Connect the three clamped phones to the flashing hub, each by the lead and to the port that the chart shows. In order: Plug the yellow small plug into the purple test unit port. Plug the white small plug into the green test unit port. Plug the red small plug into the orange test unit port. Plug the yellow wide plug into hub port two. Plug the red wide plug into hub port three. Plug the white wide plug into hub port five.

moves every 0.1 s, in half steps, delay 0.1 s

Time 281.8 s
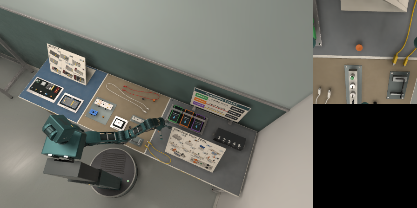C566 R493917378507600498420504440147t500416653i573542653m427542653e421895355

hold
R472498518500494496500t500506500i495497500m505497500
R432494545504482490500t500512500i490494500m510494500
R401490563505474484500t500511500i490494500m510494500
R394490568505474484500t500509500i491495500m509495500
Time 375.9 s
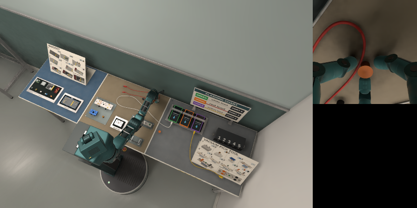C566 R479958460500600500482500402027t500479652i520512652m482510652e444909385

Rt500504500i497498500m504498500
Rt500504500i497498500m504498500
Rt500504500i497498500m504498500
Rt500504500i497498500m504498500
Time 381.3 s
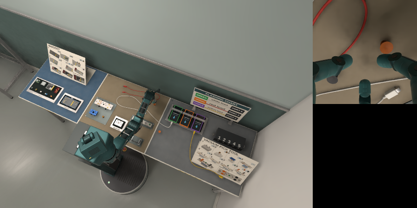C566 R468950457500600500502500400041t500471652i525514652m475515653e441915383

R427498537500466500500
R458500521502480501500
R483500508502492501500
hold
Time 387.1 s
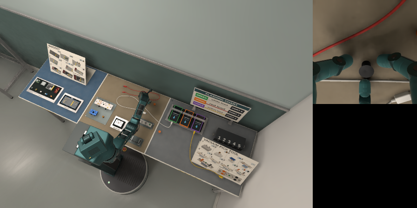C566 R457958455500600500523500403041t500471652i525515653m475514653e435921381

R500498500
R500488500
R500476500
R500462500
R500456500
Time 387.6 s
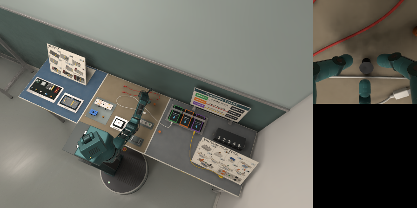C566 R457955455500600500523500403041t500471652i525515653m475515653e435920381

R500470500
R500488500
hold
hold
R458492521517484511500t500505500i495497500m505497500
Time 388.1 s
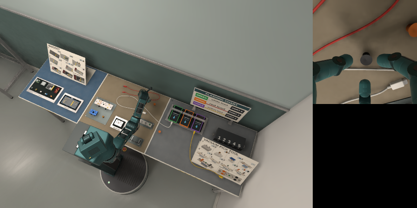C566 R457949455500600500523500403041t500471652i525515653m475515653e436918383

R417484542536468522500
R400484551542462527500t500505500i495497500
R399488552544462528500t500505500i495497500m505497500
R399498552546464529500t500501500i498499500m501499500
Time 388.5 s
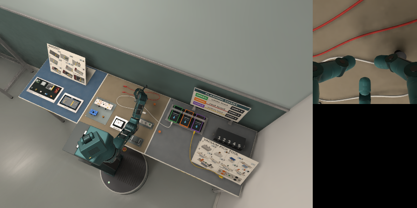C566 R443947463486597519539523411031t500476652i521512653m479512653e434921381

R397510551546464529500t500504499i494497498m506497498
R401520549544464528500t500502500i498499500m502499500
R410526545541466525500t500503499i496498498m503498498
R434522534531476519500t500505498i494496497m506496497
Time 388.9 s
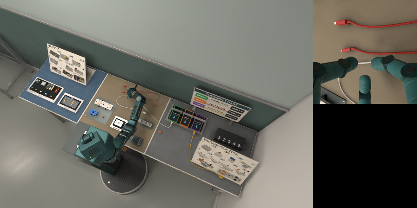C566 R421948474460582540552557436022t500480652i516509652m483510652e430925380

R461512521519486512500t500500501i501500500m500500501
R483504508510494506500t500499501m498501502
hold
Ri502501501
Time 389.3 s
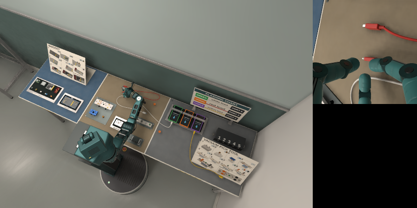C566 R411950480447571547553571453019t500481652i515509651m485509652e429923382

hold
R498504503
R488520511500496500500
R478532517500492500500
